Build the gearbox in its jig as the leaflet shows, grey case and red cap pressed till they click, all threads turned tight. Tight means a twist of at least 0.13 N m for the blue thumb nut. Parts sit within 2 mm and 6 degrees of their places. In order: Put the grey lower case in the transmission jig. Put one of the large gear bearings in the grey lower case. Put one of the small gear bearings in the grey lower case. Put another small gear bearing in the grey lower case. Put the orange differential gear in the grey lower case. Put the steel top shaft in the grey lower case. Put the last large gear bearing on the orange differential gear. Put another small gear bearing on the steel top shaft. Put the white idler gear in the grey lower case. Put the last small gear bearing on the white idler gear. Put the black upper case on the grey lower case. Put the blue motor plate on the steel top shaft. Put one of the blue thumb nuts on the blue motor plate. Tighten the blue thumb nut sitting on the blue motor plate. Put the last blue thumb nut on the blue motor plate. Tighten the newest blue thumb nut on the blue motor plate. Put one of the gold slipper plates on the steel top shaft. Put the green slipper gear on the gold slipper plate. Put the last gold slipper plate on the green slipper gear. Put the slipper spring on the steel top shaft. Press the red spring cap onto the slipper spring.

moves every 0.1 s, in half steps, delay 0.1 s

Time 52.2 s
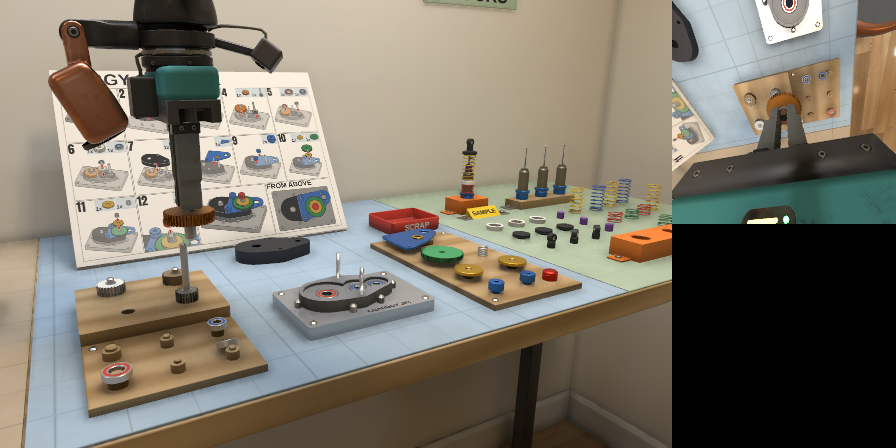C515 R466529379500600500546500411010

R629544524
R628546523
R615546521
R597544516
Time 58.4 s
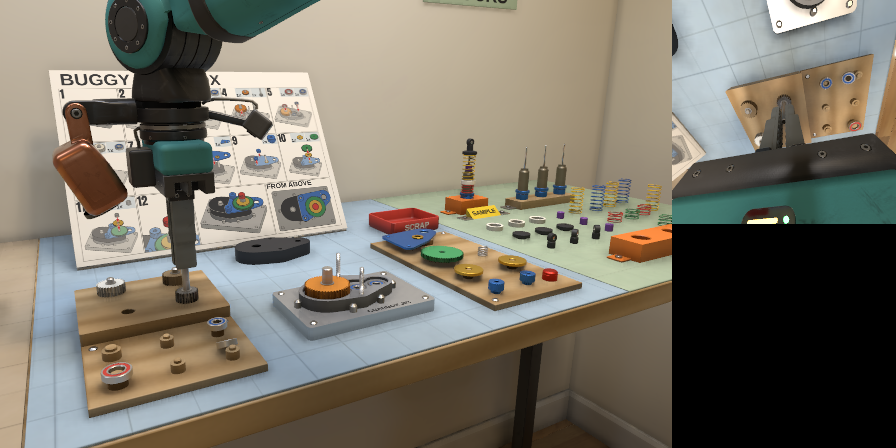C515 R460545382500600500546500411006

R523456503
R547446509
R579448512
R605460519
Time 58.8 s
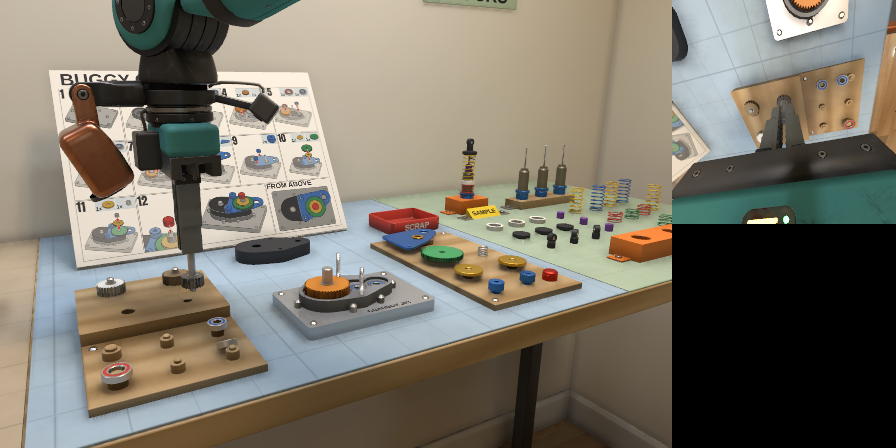C515 R463539383500600500546500411006

R622472521501502498500
R628480524
R628482523
R628486523
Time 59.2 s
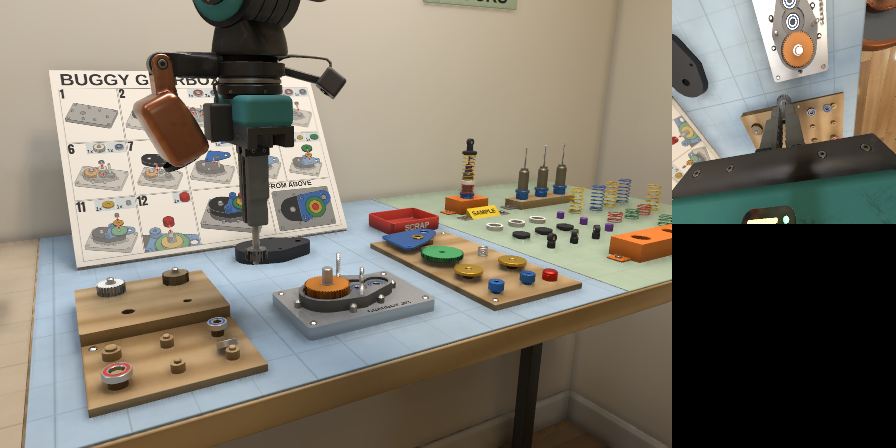C515 R482534386500600500546500411006

R628490523
R624500521
R602522516
R572540512
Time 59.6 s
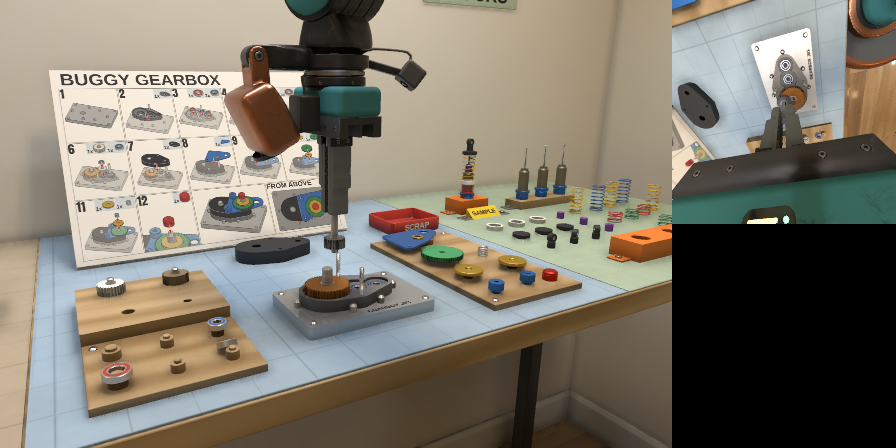C515 R503533390500600500546500411006

R541546508
R519538503
R507522499
hold
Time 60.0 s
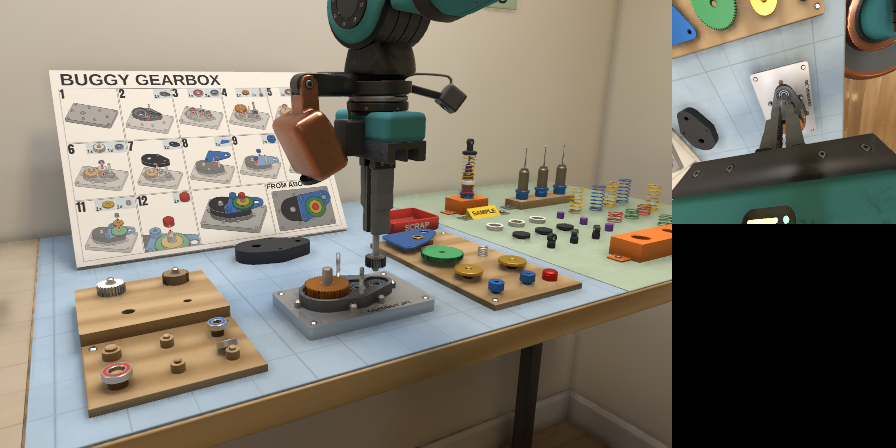C515 R512539392500600500546500411006

hold
hold
hold
R501504498
R501510498
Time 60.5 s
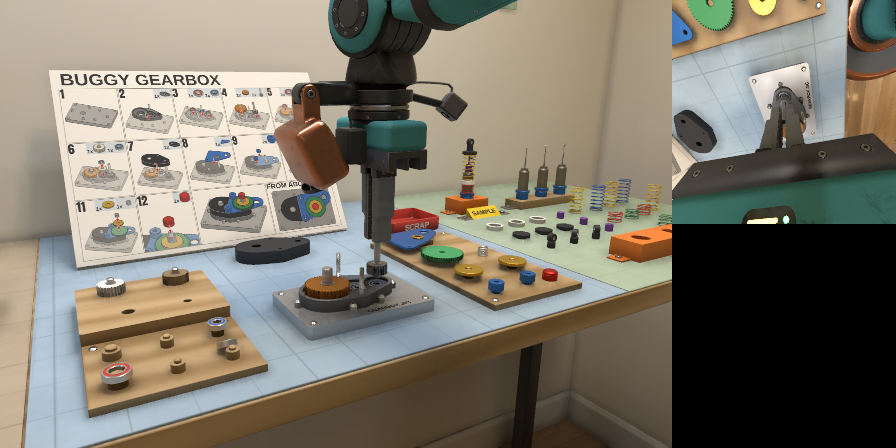C515 R512541392500600500546500411006

R501516498
R501516498
hold
hold
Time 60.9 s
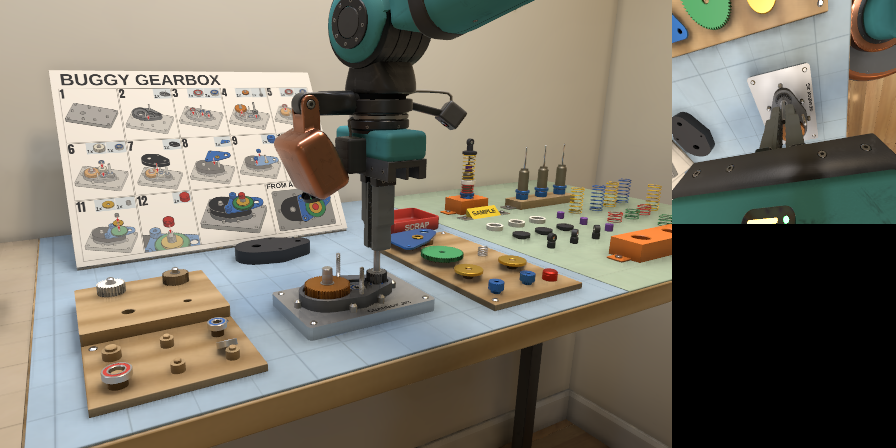C515 R512543392501600500546500411006

hold
hold
R501498498500500500510
hold
hold
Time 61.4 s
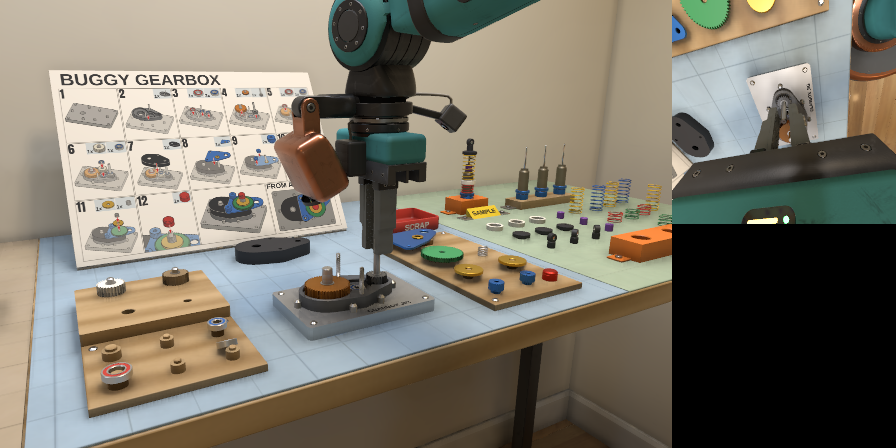C515 R512544392500600500546500411016

hold
R502490501
R503478499
R501452498
R501420498
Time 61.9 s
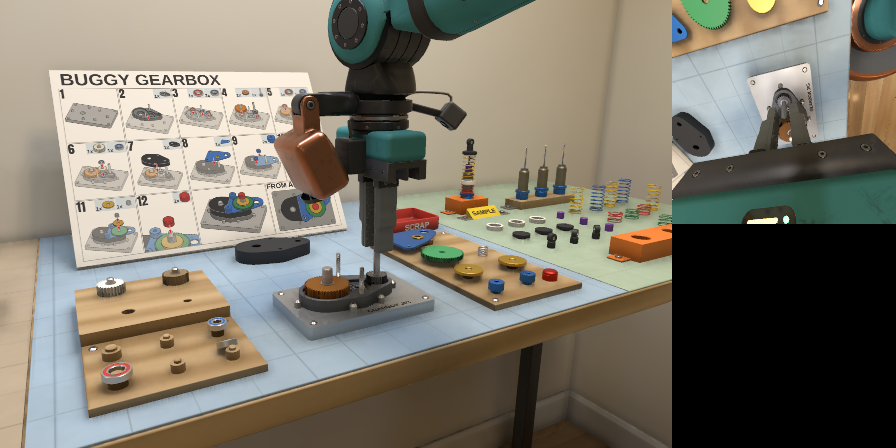C515 R512543392501600500546500411016

R488402489
R467404472
R442436450500500500504
R420480432
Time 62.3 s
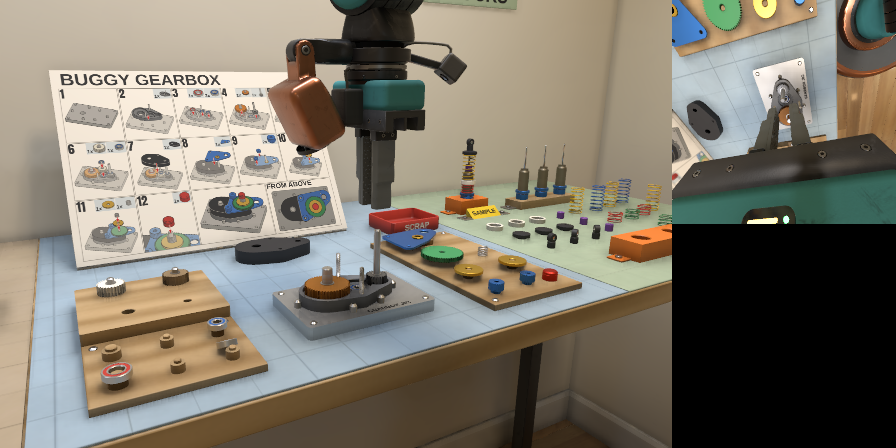C515 R510529391500600500546500411016

R404518420
R398540414
R394548412499500502505
R397550411
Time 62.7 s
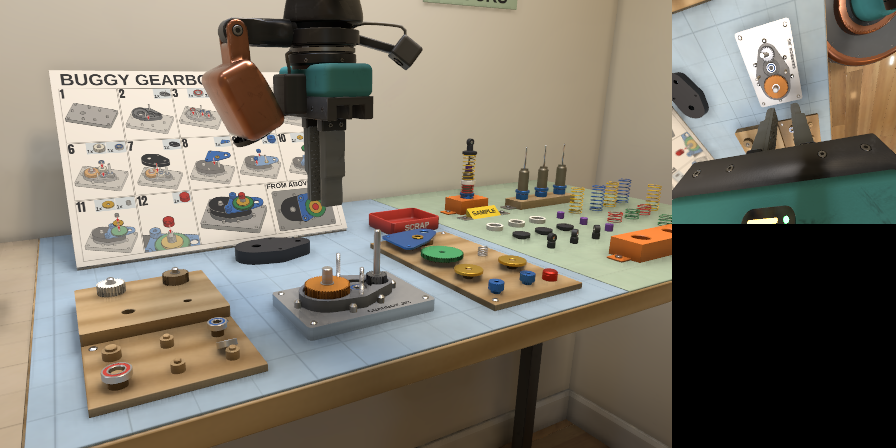C515 R495528379501600501546500411020

R395550411499500502503
R397550411
R394550412
R396550413
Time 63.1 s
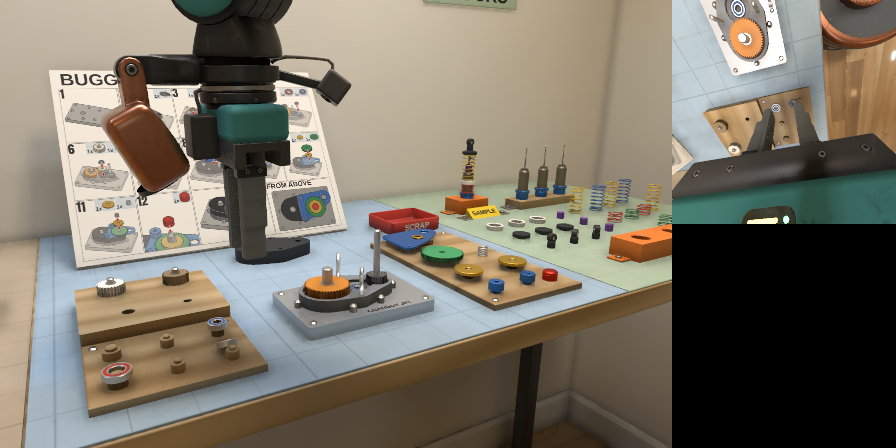C515 R478537364501600501546500411028

R401550418499500502504
R412550426
R434546444
R461542467
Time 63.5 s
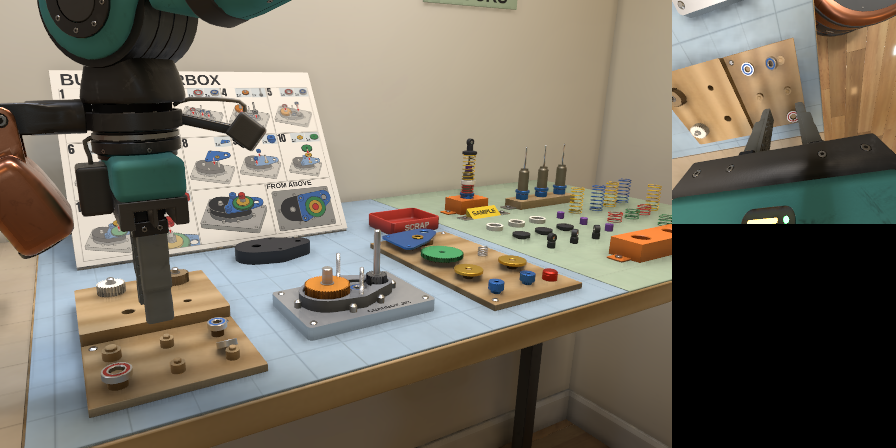C515 R461545351501600501546500411032

R484530483
R496518494
hold
hold
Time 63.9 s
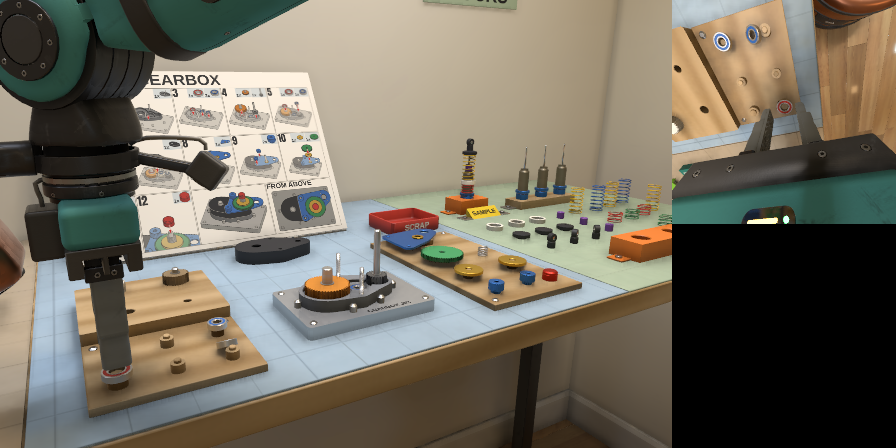C515 R456551346500600501546500411032

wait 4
R502498501
hold
hold
R502504501
R502512501
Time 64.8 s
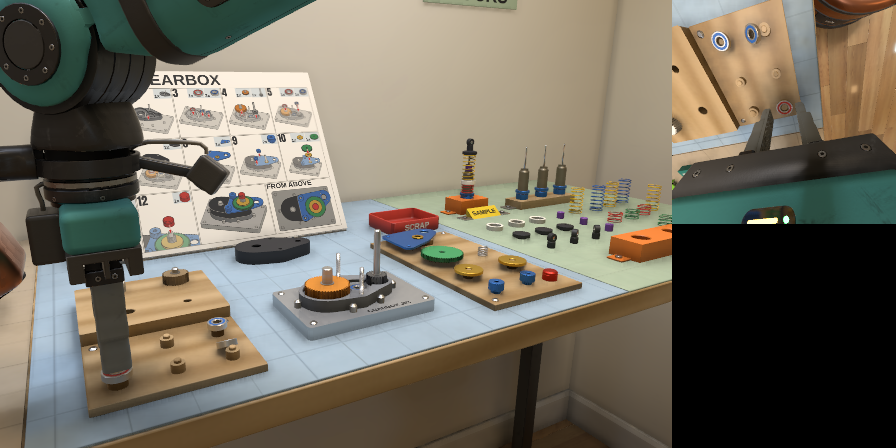C515 R456551346500600500546500411032

R503518499
R503520499
hold
hold
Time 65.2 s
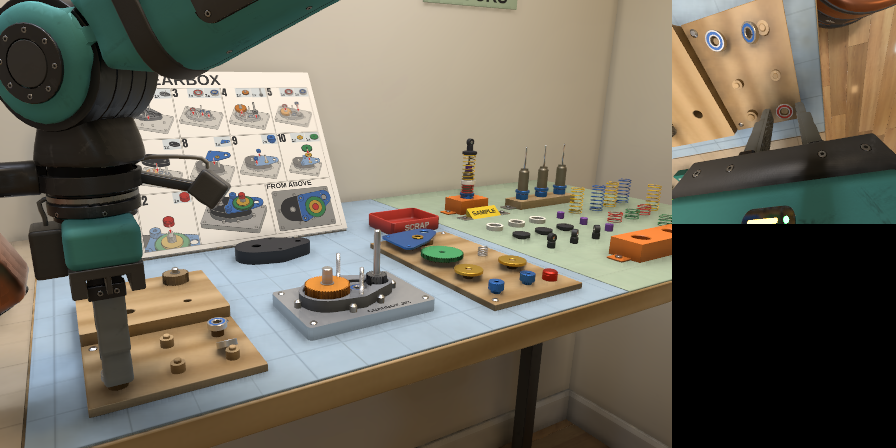C515 R456555346500600500546500411032

R502500501
R502500501500498500468
hold
R503498499
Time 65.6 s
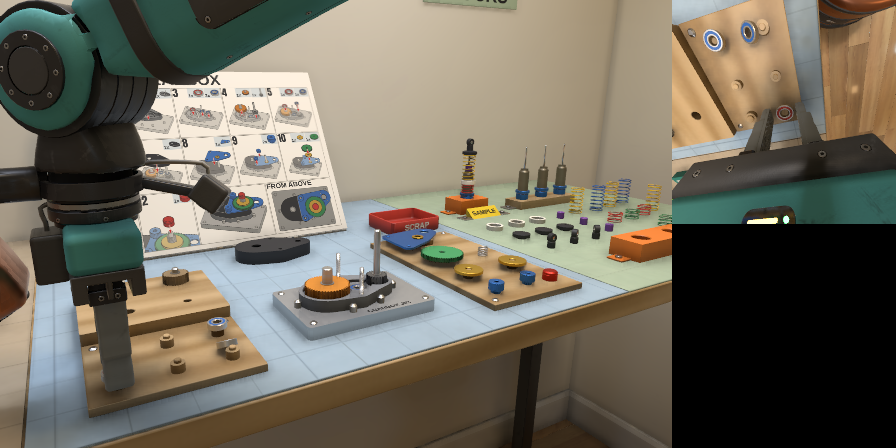C515 R456555346500600500546500411032

hold
hold
hold
hold
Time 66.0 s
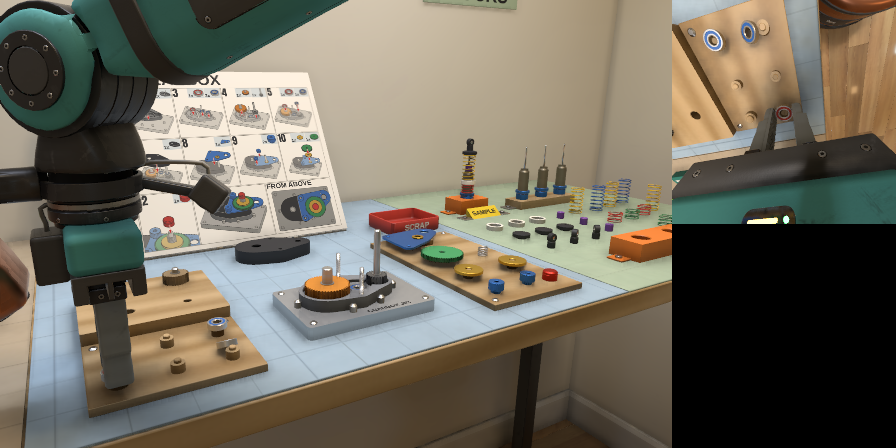C515 R456555346500600500546500411023

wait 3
R502488501
R506476505
R524464519
R545458539
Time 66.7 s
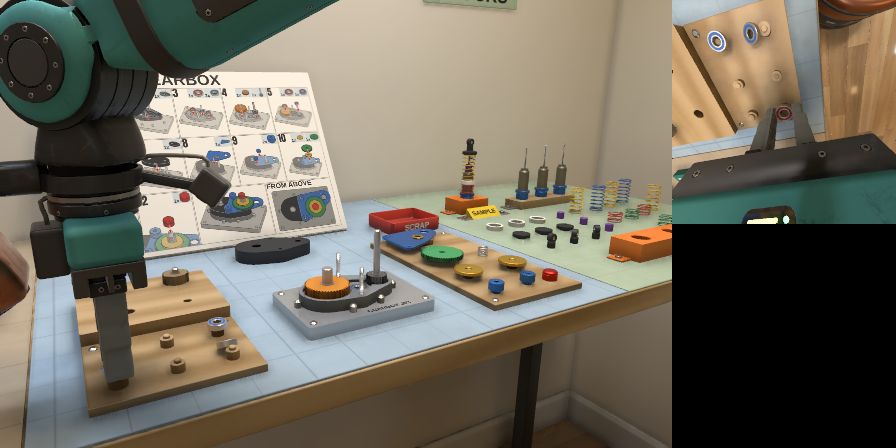C515 R456553347500600500546500411022

R568460560
R584466576
R592472582500502500500
R596476584
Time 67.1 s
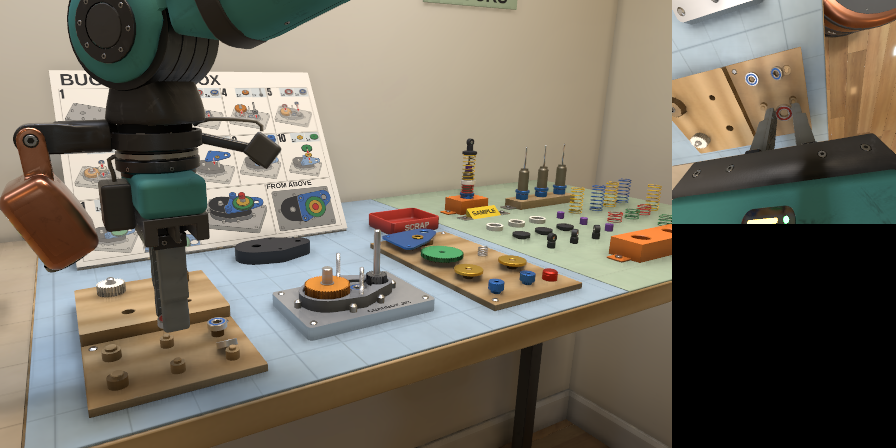C515 R467547357500600500546500411022

R597478587
R597478586
R597478586
R596482585
